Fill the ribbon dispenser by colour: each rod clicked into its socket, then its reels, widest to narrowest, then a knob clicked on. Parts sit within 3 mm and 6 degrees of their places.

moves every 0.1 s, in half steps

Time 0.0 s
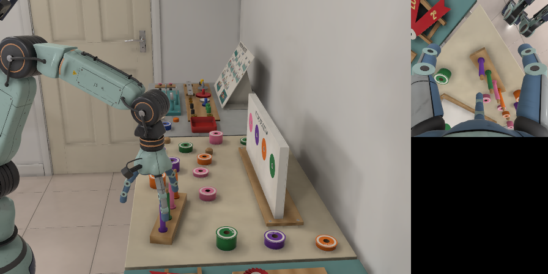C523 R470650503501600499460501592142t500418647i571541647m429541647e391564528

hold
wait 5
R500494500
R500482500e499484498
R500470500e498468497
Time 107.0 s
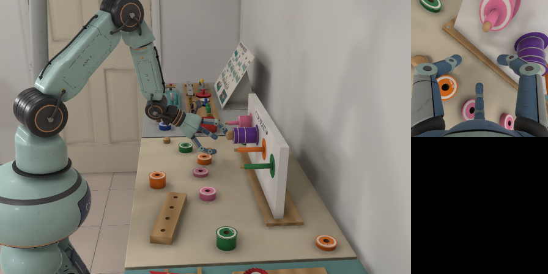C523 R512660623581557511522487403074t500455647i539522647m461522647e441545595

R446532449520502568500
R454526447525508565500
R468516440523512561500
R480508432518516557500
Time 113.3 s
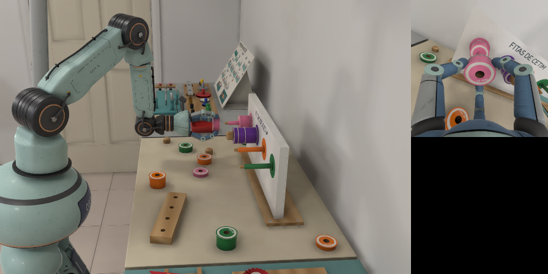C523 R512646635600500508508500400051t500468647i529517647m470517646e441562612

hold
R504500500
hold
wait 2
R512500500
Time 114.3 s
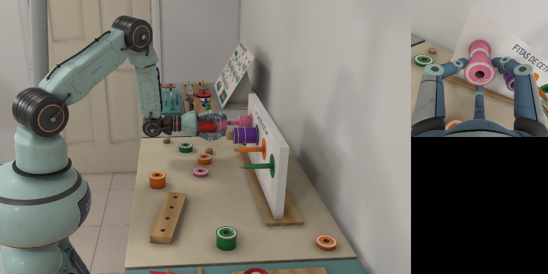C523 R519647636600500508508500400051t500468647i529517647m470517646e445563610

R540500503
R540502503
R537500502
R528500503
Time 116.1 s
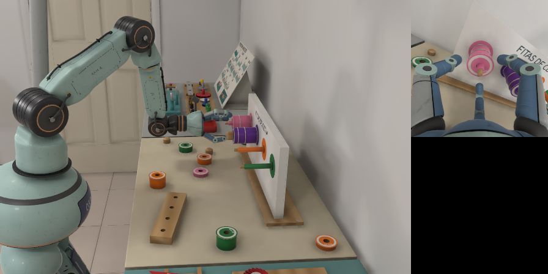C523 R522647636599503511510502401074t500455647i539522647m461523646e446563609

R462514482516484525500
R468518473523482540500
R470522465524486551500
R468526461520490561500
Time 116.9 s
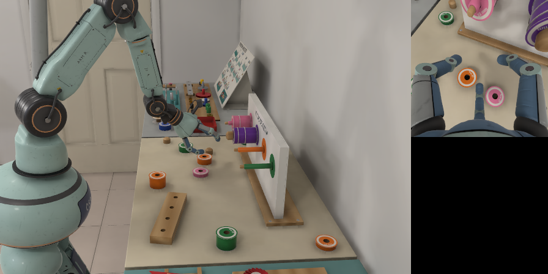C523 R505660623567569529507533406074t500455647i539522647m461523646e438538585

R457514470490492566500
R463506472483488563500
R476500466475484561500
R490494462469482556500
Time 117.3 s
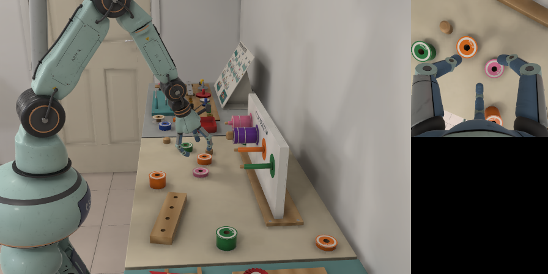C523 R496662615527594520504520402074t500455647i539522647m461523646e435533576

R506494458466478548500
R520498461470478538500
R522512472476482525500
R518524484484488515500
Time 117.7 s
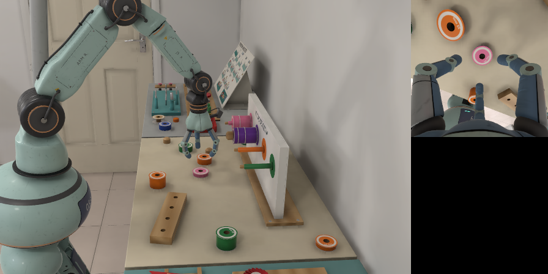C523 R499663607502600502515502401074t500455647i539522647m461523646e443538577

R508526495
R504520500498498501500
R500510500
hold
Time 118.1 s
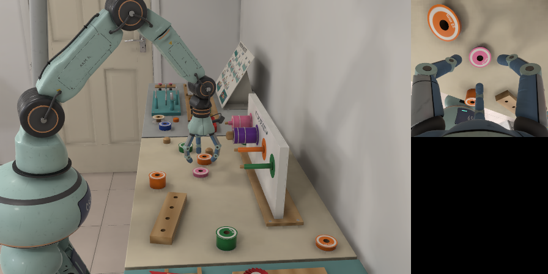C523 R500666606500600500516500401074t500455647i539522647m461523646e446542579

hold
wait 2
R500518500
R500538500
R500554500
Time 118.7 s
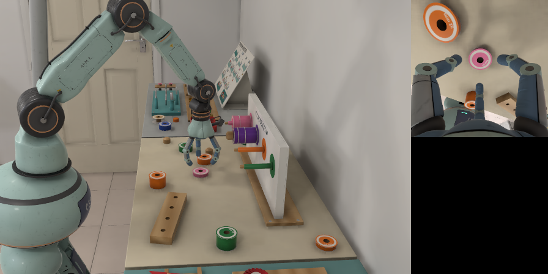C523 R500670606500600500516500401074t500455647i539522647m461523646e448544579

R502556499
R499546498
R500530500
R500514500
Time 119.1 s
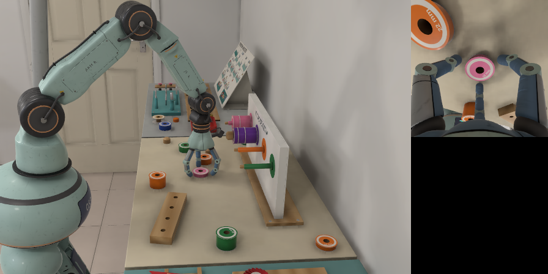C523 R500680606500600500516500401074t500455647i539522647m461523646e453549582

hold
hold
Rt500505500i496498500m504498500
hold
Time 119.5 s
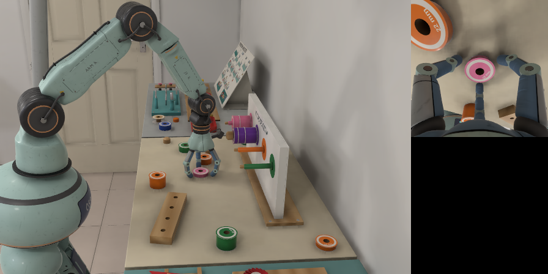C523 R500681606500600500516500401070t500458647i537522647m463522646e453550582

Rt500505500i496498500m504497500
Rt500505500i496497500m504497500
Rt500505500i496497500m504498500
Rt500505500i496497500m504498500
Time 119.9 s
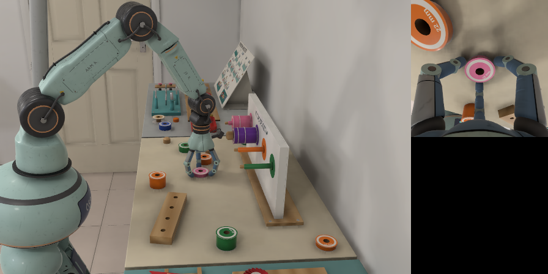C523 R500681606500600500516500401058t500464647i533518647m467519646e453550582

Rt500505500i496498500m504498500
Rt500505500i495498500m504498500
Rt500502499i497499499m502499499
Rt500506498i492495498m508495498
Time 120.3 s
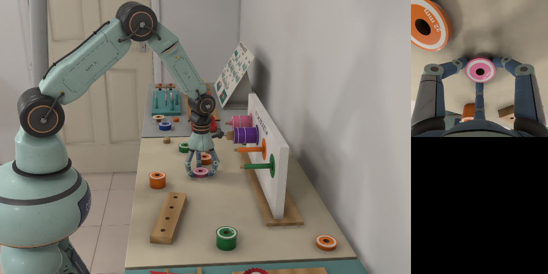C523 R500681606500600500516500401054t500466647i531518647m469518646e453549582

Rt500511496i486491495m514492495
Rt500512496i484490494m516491495
hold
hold
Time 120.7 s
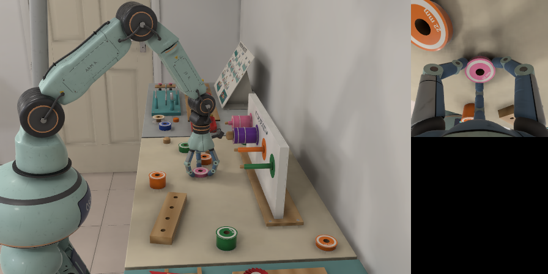C523 R500681606500600500516500401052t500467646i530517646m470517646e453550582

R501486502i486491495
R500472504502496496500
R503460515513490482500
R503458527521484470500
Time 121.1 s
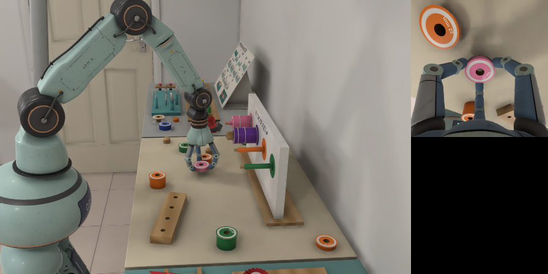C523 R501674609509599507522505402052t500467646i530517646m470517646e449545580

R502460537523484459500
R504464543526488452500
R508466542525498446500
R515470538522510441500
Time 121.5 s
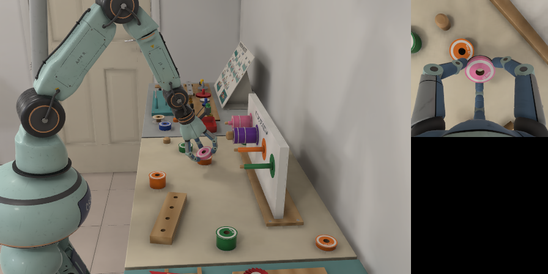C523 R503666618543587525530512405052t500467646i530517646m470517646e440537579

R519472540520518442500
R522476538520524442500
R524476537516526440500
R521476536512526440500
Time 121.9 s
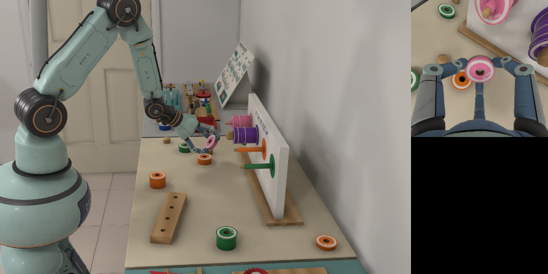C523 R508659626579556524519514403052t500467646i530517646m470517646e440541588

R517472537508522438500
R509468537502518437500
R500464533494516439500
R494464528489512445500
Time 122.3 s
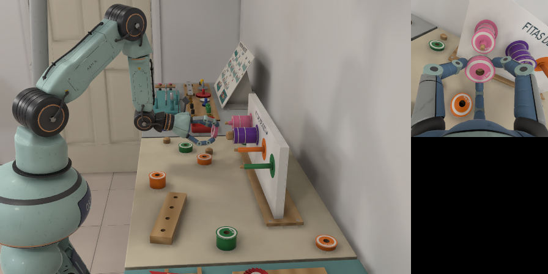C523 R510651633598517512511507401052t500467646i530517646m470517646e441554606

R501472521487508458500
R514482515492506472500
R522492508496504486500
R521498503
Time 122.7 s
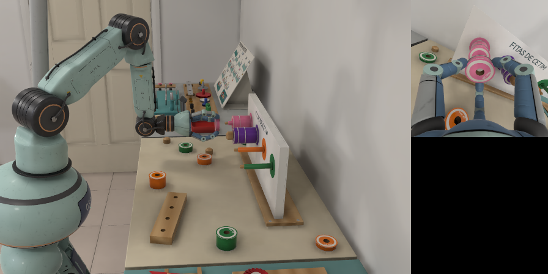C523 R513647635600500508508500400052t500467646i530517646m470517646e442562612

R513500501
hold
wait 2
R502500499
hold
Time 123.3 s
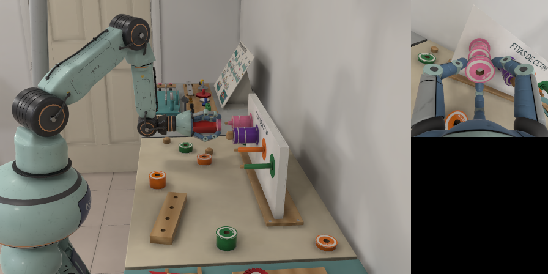C523 R514647635600500508508500400052t500467646i530517646m470517646e443562612

hold
hold
R511500502
R521500503
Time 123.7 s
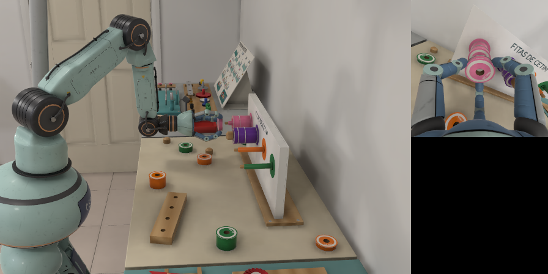C523 R515646635600500508508500400052t500467646i530517646m470517646e443562611

R530502502
R533500503
R532500501
R530500502
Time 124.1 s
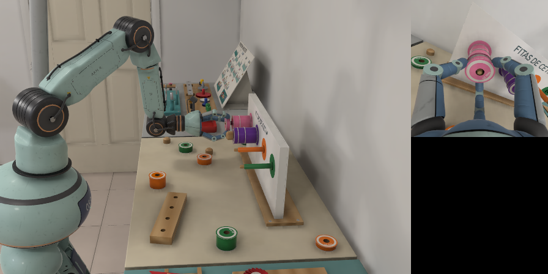C523 R522647636600500508508500400052t500467646i530517646m470517646e446564610

R523500502
R517500501
hold
hold
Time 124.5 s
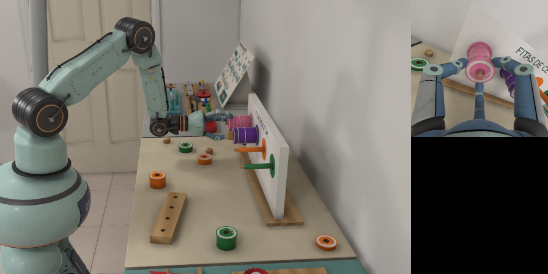C523 R525646636600500508508500400052t500467646i530517646m470517646e447564609

hold
Rt500506499i493495498m508496498
R503502501t500500501i499500500m500500501
Rt500498500i502501500m498501500
R503500501t500496500i503502500m497502500
R500500500t500492500i506504500m493504500
R494500499t500492500
